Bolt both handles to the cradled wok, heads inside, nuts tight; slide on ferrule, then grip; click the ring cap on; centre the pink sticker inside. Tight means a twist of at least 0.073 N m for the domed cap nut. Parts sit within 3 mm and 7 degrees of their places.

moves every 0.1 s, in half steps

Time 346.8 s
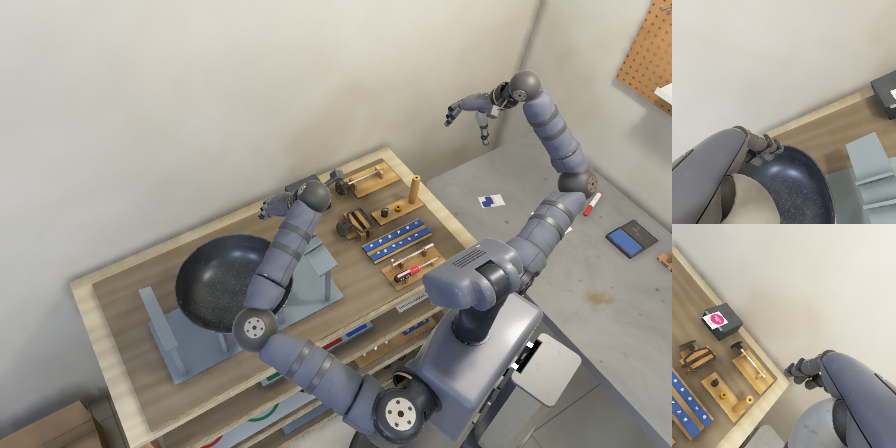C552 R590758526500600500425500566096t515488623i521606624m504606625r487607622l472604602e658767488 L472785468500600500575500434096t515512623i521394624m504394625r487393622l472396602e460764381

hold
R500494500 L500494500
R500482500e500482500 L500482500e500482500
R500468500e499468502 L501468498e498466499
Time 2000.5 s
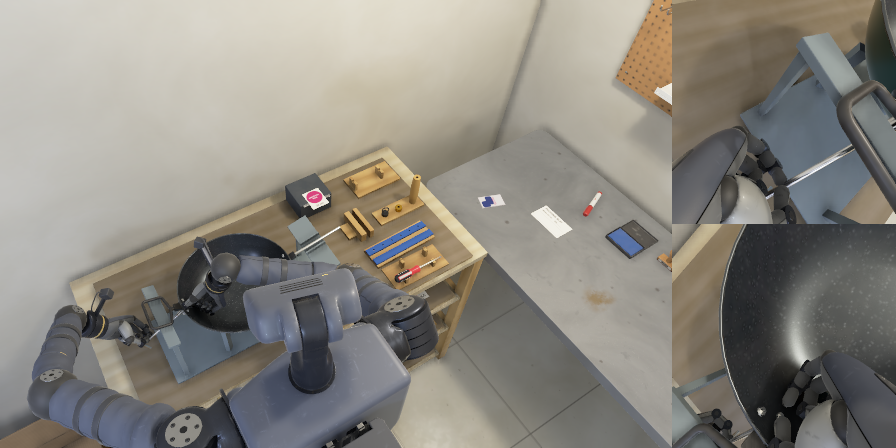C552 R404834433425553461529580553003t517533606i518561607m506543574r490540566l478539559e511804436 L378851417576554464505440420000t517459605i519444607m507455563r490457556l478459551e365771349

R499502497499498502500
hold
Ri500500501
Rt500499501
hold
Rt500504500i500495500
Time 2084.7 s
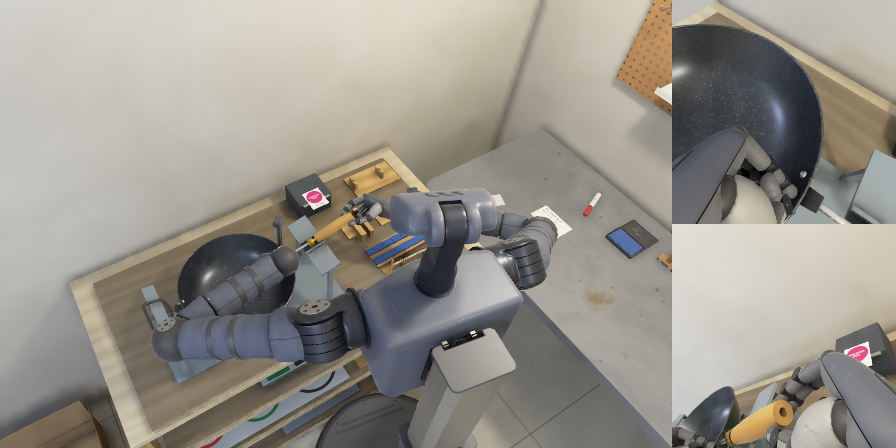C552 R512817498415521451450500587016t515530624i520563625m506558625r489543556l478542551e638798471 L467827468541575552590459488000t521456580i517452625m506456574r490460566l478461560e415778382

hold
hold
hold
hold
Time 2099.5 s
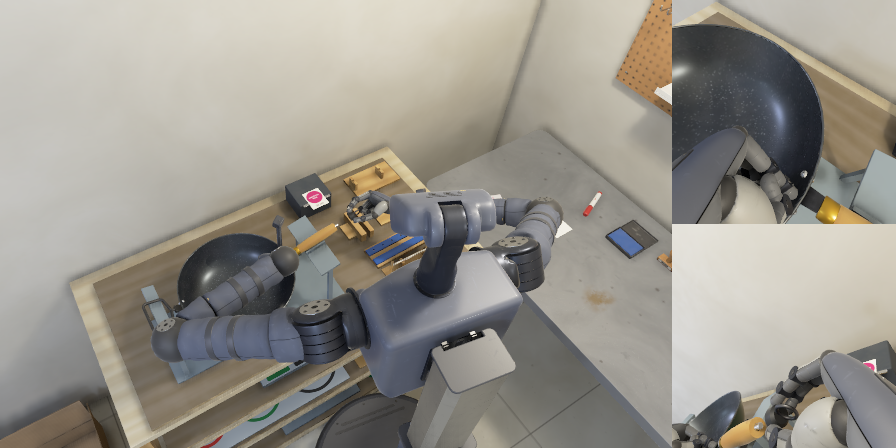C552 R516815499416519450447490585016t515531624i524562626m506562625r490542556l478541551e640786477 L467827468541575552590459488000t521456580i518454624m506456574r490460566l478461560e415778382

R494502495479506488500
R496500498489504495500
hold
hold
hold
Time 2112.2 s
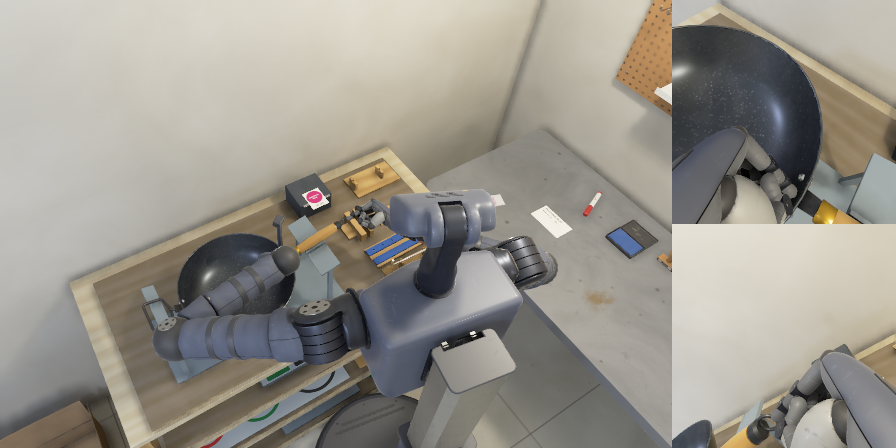C552 R513817497405522479477492597000t521544581i517548625m506543575r490540566l478538560e639813454 L467827469540575553591459489000t521456580i517451625m506456574r490460566l478461560e416779383

R495502498 Li500501500
R493502497i500499500 L506500505
hold
R495502496 Li501503499
Li501504499
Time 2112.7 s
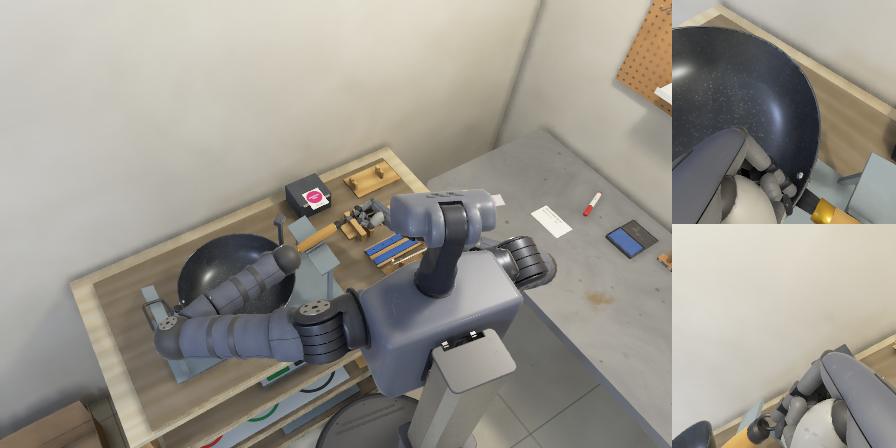C552 R513817497404522480478492597000t521544580i517548624m506543575r490540566l478538560e638813454 L467827469540575553591459490000t521456580i517451625m506456574r490460566l478461560e416779384

hold
hold
R499502497 L502502501i500504499
R502500501 L498504499
R504500502 L496504498i500504499
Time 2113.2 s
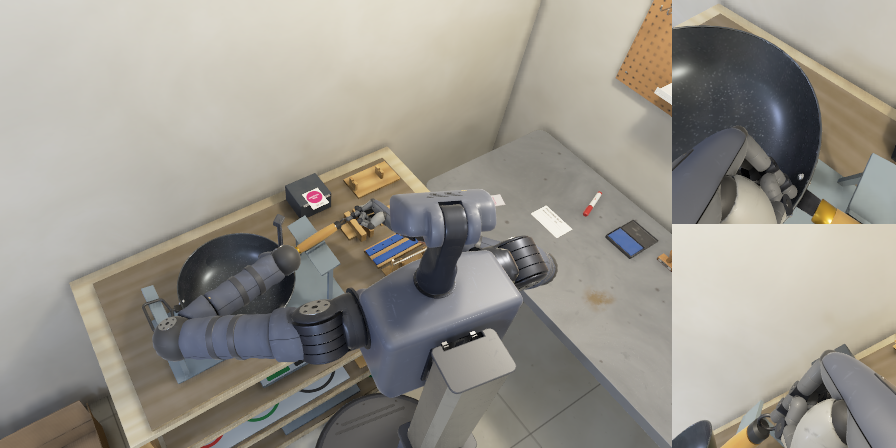C552 R513817497405522479477492597000t521544580i517547624m506543575r490540566l478538560e639813454 L467827469540575553591459489000t521456580i517453624m506456574r490460566l478461560e416779383

R505498502
R503498503 L499500497
R500500504 Le499494502
R497502501 L502500501
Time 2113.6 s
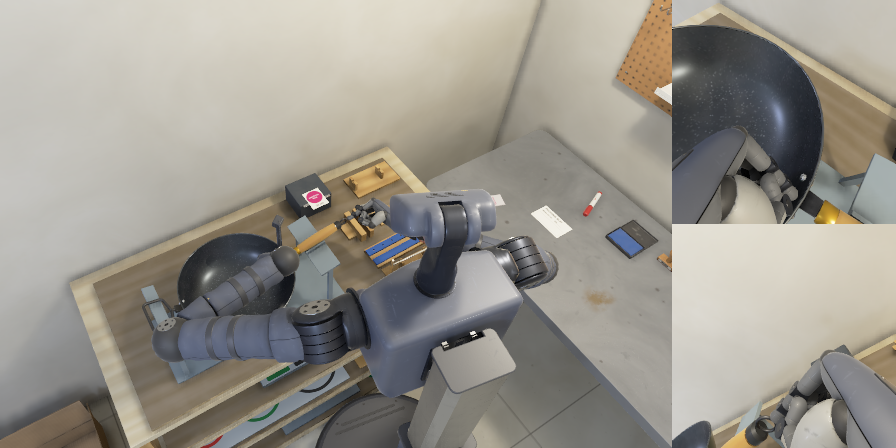C552 R514817498405522479477493597000t521544580i517547624m506543575r490540566l478538560e639812454 L466827468540575553591459489000t521456580i518455624m506456574r490460566l478461560e415778382

R495500498 L503500503i500499500
R495500498 L505500502
R495502498 L507498503
R494502495i500502501 L508498506
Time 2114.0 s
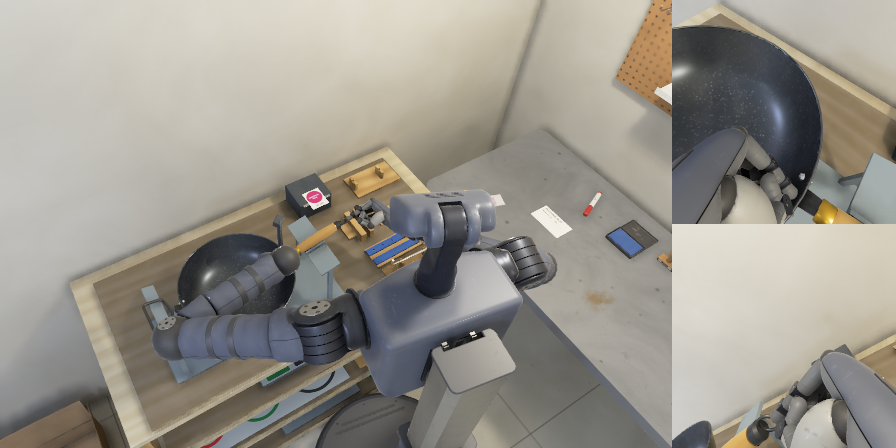C552 R513817498405522480477492597000t521544580i517547624m506543575r490540566l478538560e638813454 L467827469540575553591459489000t521456580i517452624m506456574r490460566l478461560e415778383

R492502494 L508500506i500501500
R490504493 L508500506i500501500
R488504492 L509502509i501503499
R486504492 L511502509i500502499
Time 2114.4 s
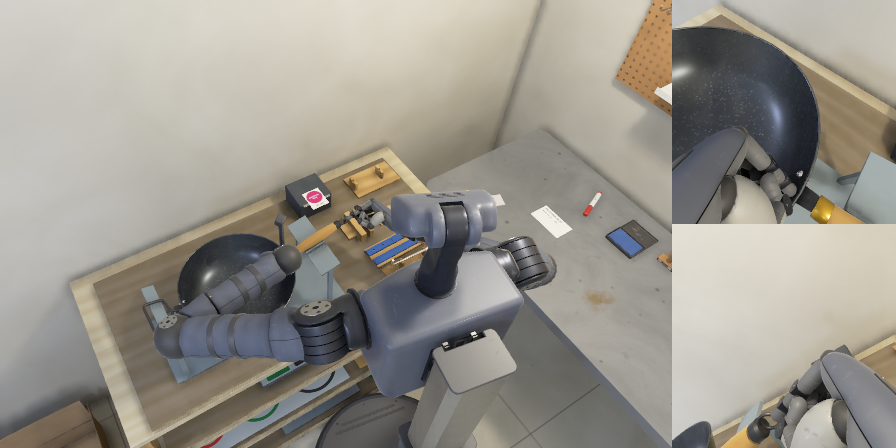C552 R513817498404522480478492597000t521544580i517549625m506543575r490540566l478538560e638814454 L467826469539575553591460490000t521456580i517450625m506456574r490460566l478461560e416778384

R484504491 L511502509
R483506490i500499500 L512504512i500503499
R481506489 L512504512i501504499
L512504512i501505498
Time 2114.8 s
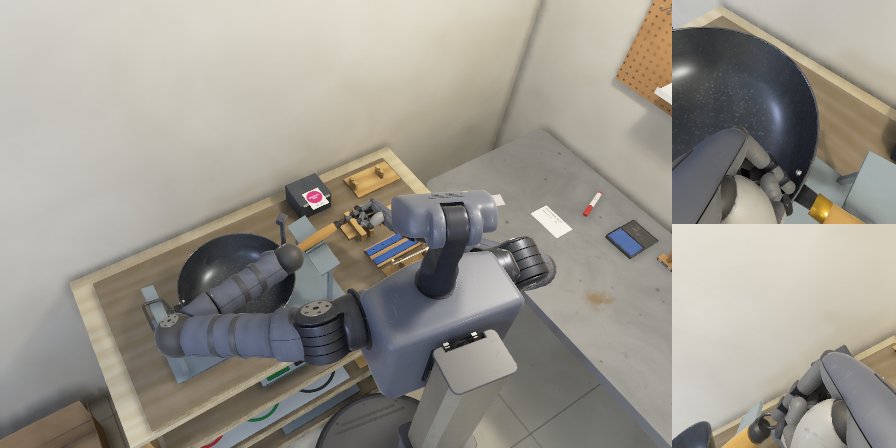C552 R513817498404522481478492597000t521544580i517549625m506543575r490540566l478538560e637814453 L468826469539575553591460490000t521456580i516446626m506456574r490460566l478461560e416779385

Li501506498
R481506489497498501500 Li501507498
Ri500499500 Li502509497
Li502510497
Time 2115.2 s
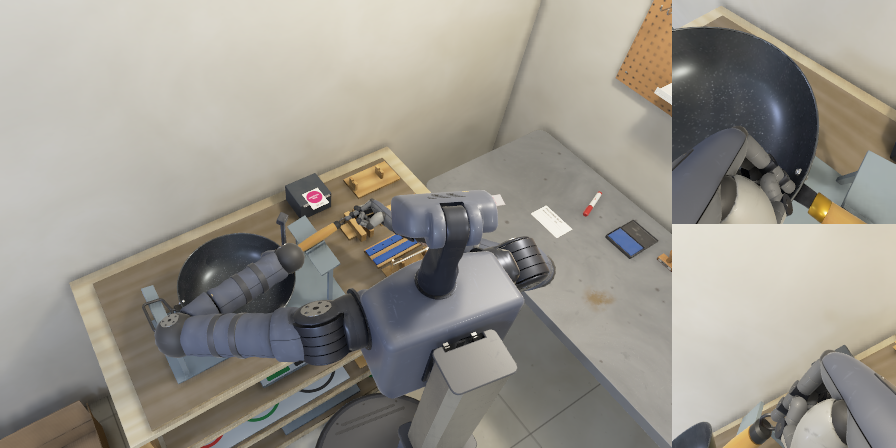C552 R512817497404521481479492597000t521544580i517548625m506543575r490540566l478538560e637814453 L468826469538575553591460490000t521456580i516446626m506456574r490460566l478461560e416779386

Ri500499499
R483508488 L512506512i502511496
R482508487i500497499 L514504513
R478508486i500498499 L517504512i502511496
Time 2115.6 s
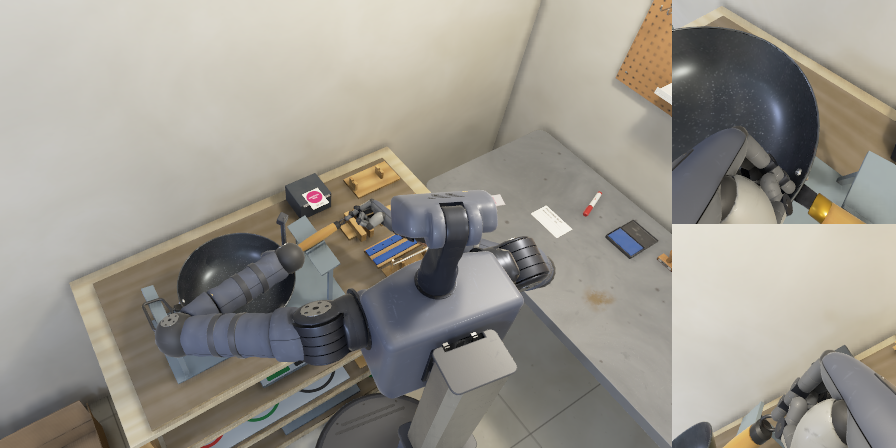C552 R512817497404522481479492597000t521544580i517549625m506543575r490540566l478538560e637815453 L468826469538576553591460491000t521456580i516446626m506456574r490460566l478461560e416779386

Ri500497499 L518504513i502513495
R476510485i500497499 L518504513i503516495
R474510484 L518504513
Ri500496499 Li503518493
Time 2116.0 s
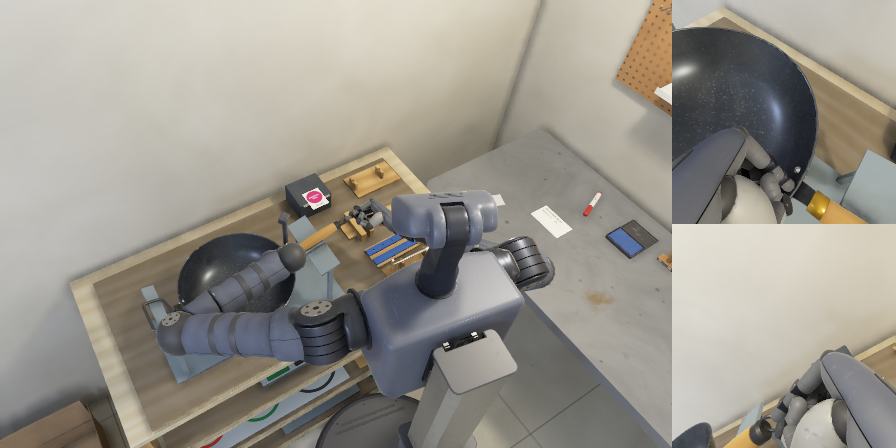C552 R512817498404521481479492597000t521544580i517548624m506543575r490540566l478538560e637815453 L469825469538576553592461491000t521456580i516444627m506456574r490460566l478461560e416779387

hold
Ri500498499 Li503519493
Li504520493
R477508483i500499500
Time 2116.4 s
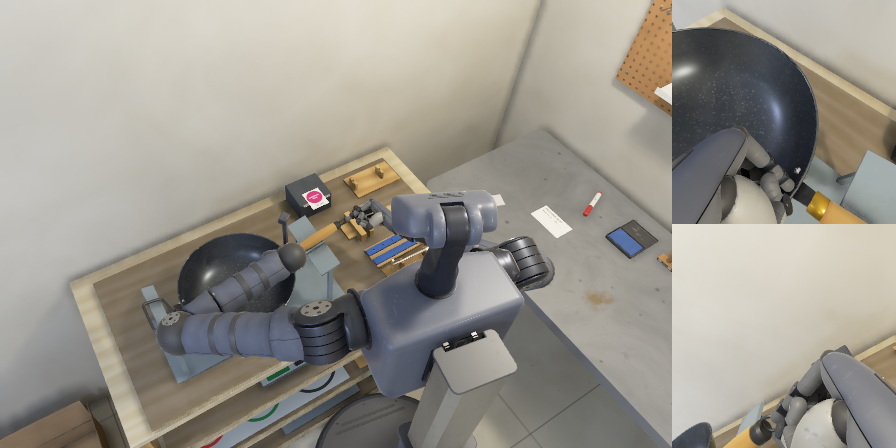C552 R512817498404521481479492597000t521544580i517546624m506543575r490540566l478538560e637815453 L469825469537576553592461492000t521456580i516444627m506456574r490460566l478461560e416779387

R481508485 L512506512i503519493
R483506488 L509504515i499518493
R486506492i499500500 L506506511i500519492
R490504493 L505510502502504496500i502515494
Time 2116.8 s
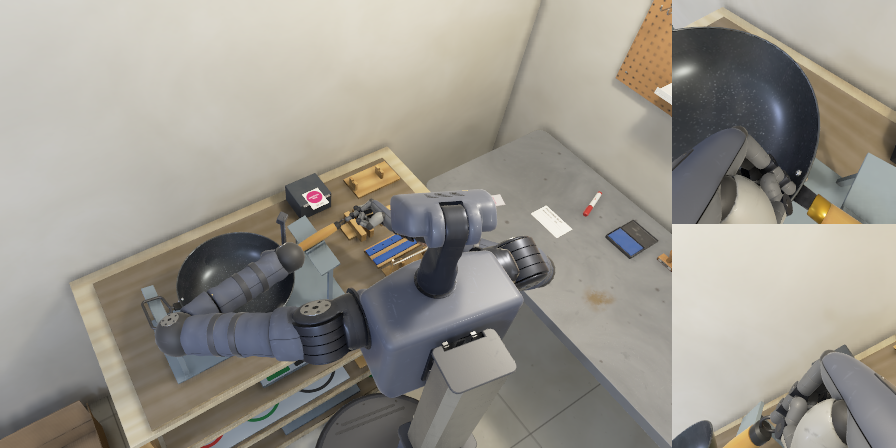C552 R512817498404521481478492597000t521544580i517546624m506543575r490540566l478538560e637814453 L468826469538576553591460491000t521456580i518448626m506456574r490460566l478461560e416779385

R494504493i499501500 L505508504i501515494
R497502497 L505506504i500514494
R500502500 L503508499i503514494
R504500502 L501506498i503513494
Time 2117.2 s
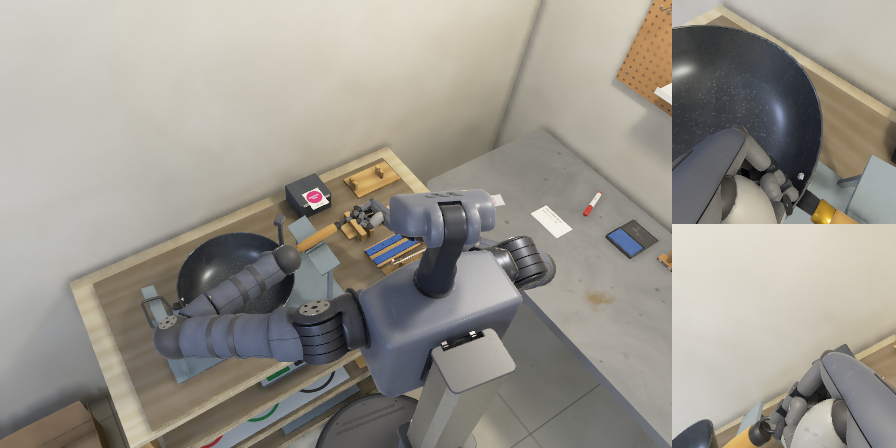C552 R513817498404521480478493597000t521544580i518545624m506543575r490540566l478538560e638814453 L467827469539575554591460490000t521456580i518458623m506456574r490460566l478461560e416779384

R507500503i499502501 L499504497i502509495
R509498504 L497502497i501505497
R513498506 L495500496i500502499
R516496507i500501500 L493496497i499495503
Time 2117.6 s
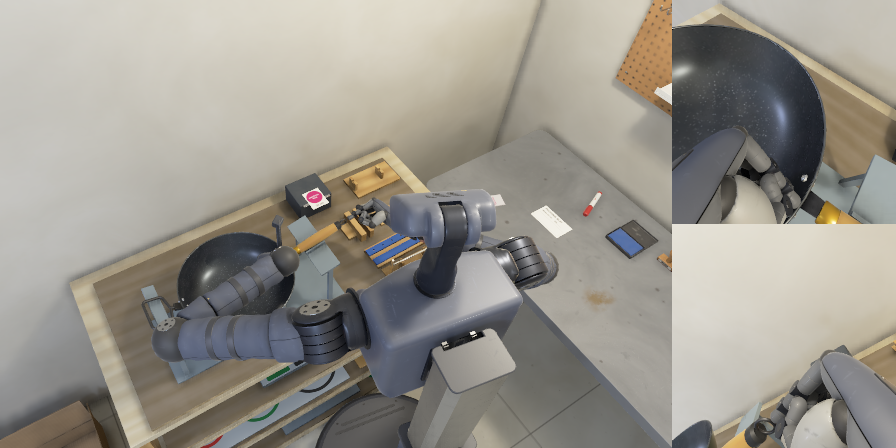C552 R515817498404521480478493597000t521544580i517547624m506543575r490540566l478538560e639812454 L466827468540575554591459489000t521456580i519463619m506456574r490460566l478461560e415778382

R519494511 L488494492i498492504
R519494511 L488492492i499494503
L494494495
R504500502 L498498499i500498501
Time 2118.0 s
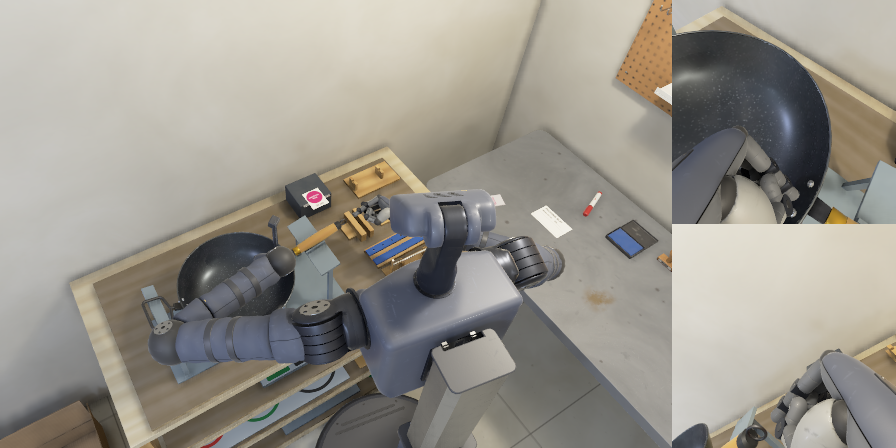C552 R518816500404521480478493597000t521544580i517547624m506543575r490540566l478538560e643809455 L464826467540574554591459489000t521456580i518455624m506456574r490460566l478461560e415776380

hold
hold
Li499498500
hold
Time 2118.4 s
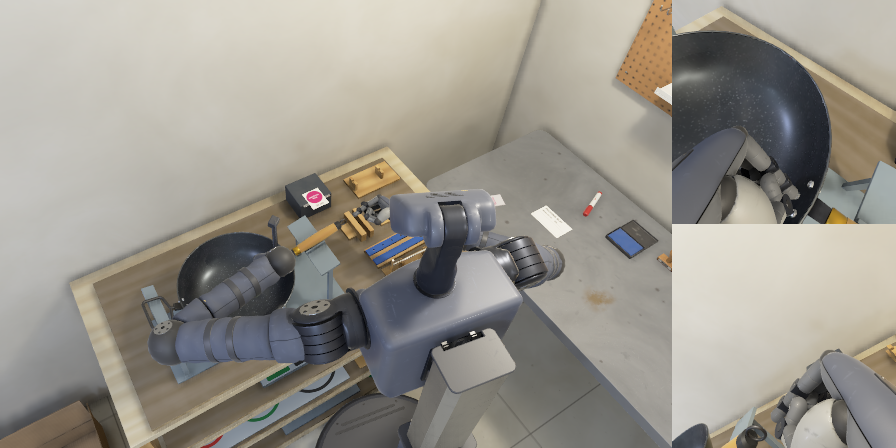C552 R518816500404521480478493597000t521544580i517547624m506543575r490540566l478538560e643809455 L464826467540574554591459489000t521456580i518453624m506456574r490460566l478461560e415776380

Rt499500504i499505502
Rt498496522i497521504
Rt496476540i497541503
Rt495452538i499548498l501501500
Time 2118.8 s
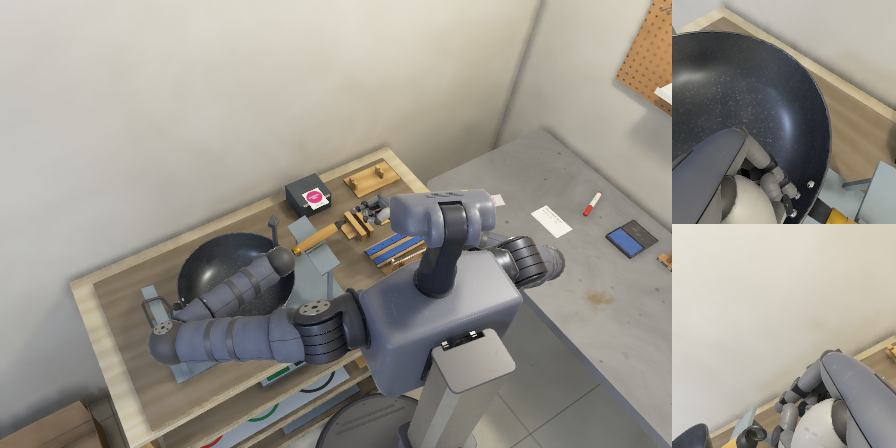C552 R518816500404521480478493597000t519540603i515567628m506543575r490540566l478538560e643809455 L464826467540575554591459489000t521456580i517452624m506456574r490460566l478461560e415776380

Rt496449520i500539495
Rt498467502
Rt499486497
hold
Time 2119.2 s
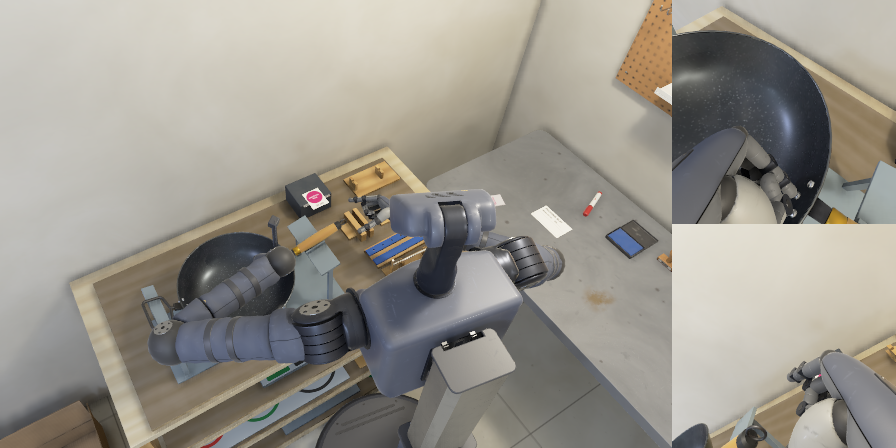C552 R518816500404521480478493597067t515490624i515603625m506543575r490540566l479539560e643809455 L464826467540575554591459489000t521456580i517452624m506456574r490460566l478461560e415776380

hold
hold
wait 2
R512496508t500512502i500492501 L493492497
R522494514505500498500t500517502i500488501 L485480493500502500500
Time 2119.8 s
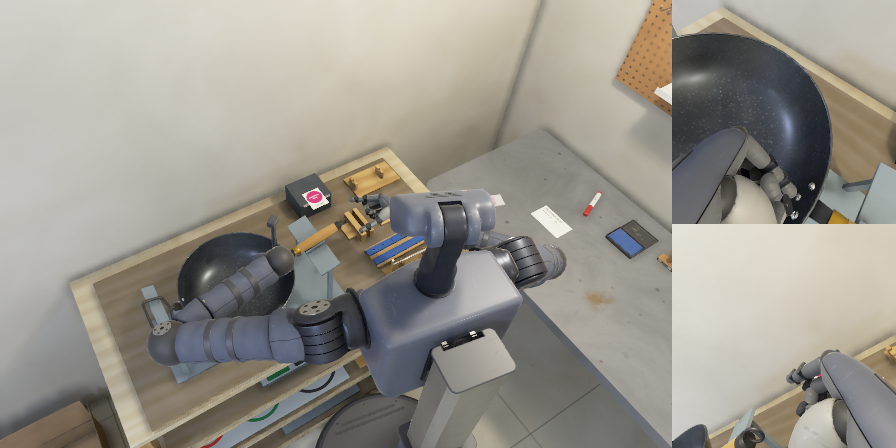C552 R520815502404521480478492597061t515494624i515597626m506543575r490540566l479539560e643808455 L463825467540574553591459489000t521456580i517452624m506456574r490460566l478461560e414776379

R522490519520496494500t500515501i500490500 L481458494498504499500
R515490520537490490500t500510500 L480438500499510497500e489456480
R504488521552486486500t500509499i500493499 L488436532501528494500
R494492519563484482500t500511500i500489500 L497442565502548490500
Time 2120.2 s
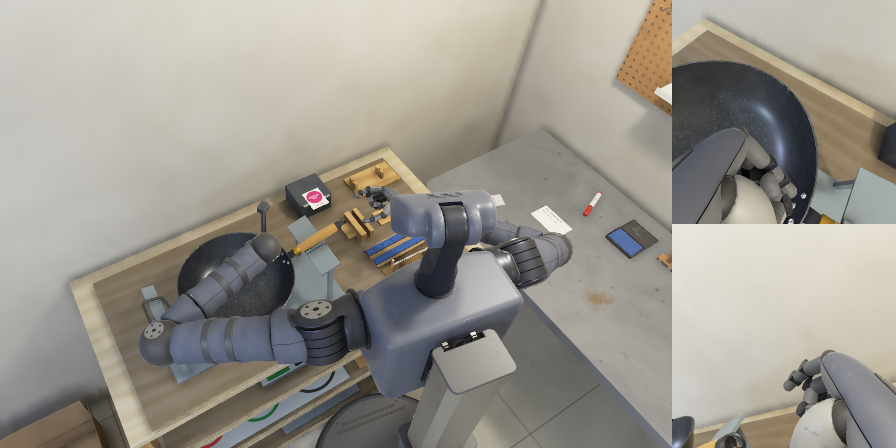C552 R522813506408536481468465588040t515510624i515586625m506543575r490540566l479539560e646802460 L460812470550573546587456476000t521456580i517452624m506456574r490460566l478461560e412768375

R492494518568484480500t500511500i500489500 L498448582504562491500
R492494518567484482500t500510500i500489500 L496454586506570496500
R494494517567484482500t500509500i500488500 L492462580509572504500
R497496516567484482500t500508500i500488500 L493472569511572509500
